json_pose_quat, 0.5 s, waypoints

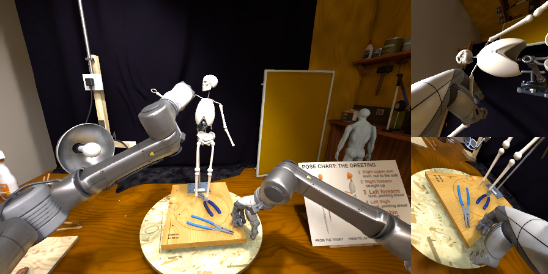R 614 -142 86, -7 -3 -100, 86 51 -8, 50, tips 13 18 134, 25 88 135, 7 82 135, -11 84 131. L 792 86 517, 96 27 -11, -27 66 -70, 19, tips 15 -31 134, 22 -68 135, 6 -65 135, -11 -66 131. Base. Head 0 15. Camera 143 -7 544, 97 0 -26, 0 -100 -1
{"right": {"position": [0.614, -0.142, 0.086], "rotation": [0.023, -0.496, -0.868, 0.030], "gripper": 0.050, "thumb": [0.013, 0.018, 0.134], "index": [0.025, 0.088, 0.135], "middle": [0.007, 0.082, 0.135], "ring": [-0.011, 0.084, 0.131]}, "left": {"position": [0.792, 0.086, 0.517], "rotation": [0.644, -0.375, 0.645, -0.169], "gripper": 0.019, "thumb": [0.015, -0.031, 0.134], "index": [0.022, -0.068, 0.135], "middle": [0.006, -0.065, 0.135], "ring": [-0.011, -0.066, 0.131]}, "base": [0.000, 0.000, 0.000], "head": [-0.001, 0.262]}

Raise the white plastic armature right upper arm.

{"right": {"position": [0.609, -0.144, 0.061], "rotation": [0.039, -0.493, -0.866, 0.068], "gripper": 0.036, "index": [0.024, 0.071, 0.134], "middle": [0.007, 0.083, 0.136]}, "left": {"position": [0.801, 0.103, 0.518], "rotation": [0.690, -0.260, 0.672, -0.058], "gripper": 0.021, "thumb": [0.014, -0.023, 0.135], "index": [0.025, -0.056, 0.133]}}
